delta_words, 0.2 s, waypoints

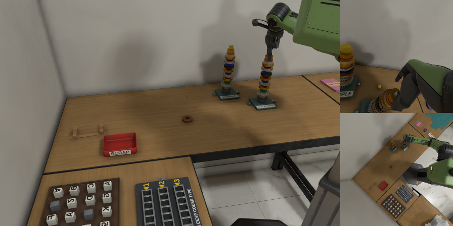R 433 458 1140, 0 100 -1, 39 1 92, 35, tips 3 8 123, 15 73 125, 7 44 74, -10 40 66. Base. Camera 704, -1 56 83, 100 2 0

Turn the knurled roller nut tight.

R left 21 up 1 near 18 tipnear 1 ccw 4 tipleft 2 close 19t523519500i500500500m500500499r500500500 B500500501
